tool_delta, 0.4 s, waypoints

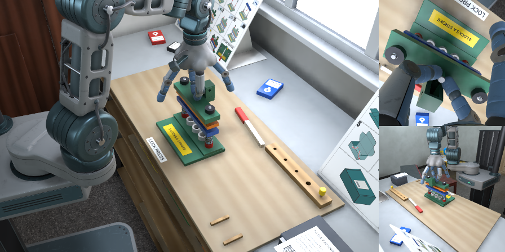R 8 653 889, 1 100 -1, -21 1 98, 7, tips 0 -13 157, 98 0 156, 0 13 157, -97 0 156. Base. Camera 826, -1 66 75, 100 2 0

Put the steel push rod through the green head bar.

R500500502500501501493t500505498i500500500m500492496r500500500 B500500500
